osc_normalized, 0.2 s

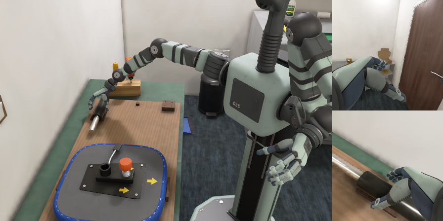R 418 -681 54, 28 30 -91, 75 -66 1, 76, tips 13 -5 104, 18 84 105, 4 84 106, -10 84 102. L 434 309 469, 75 -47 -47, -61 -75 -23, 81, tips 13 10 103, 18 -89 104, 3 -89 105, -11 -90 102. Base. Camera 944 594 992, -49 -65 -58, -81 59 2

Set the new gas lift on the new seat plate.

[-0.001, -0.003, -0.054, 0.000, 0.000, 0.000, -0.88, 0.000, 0.000, 0.000, 0.000, 0.000, 0.000, 0.000, 0.000, 0.000, 0.000, 0.000, 0.000, 0.000, 0.000, 0.000, 0.000, 0.000, 0.000, -1.00, 0.000, 0.000, 0.000, 0.000, 0.000, 0.000, 0.000, 0.000, 0.000, 0.000, 0.000, 0.000, 0.000, 0.000, 0.000]
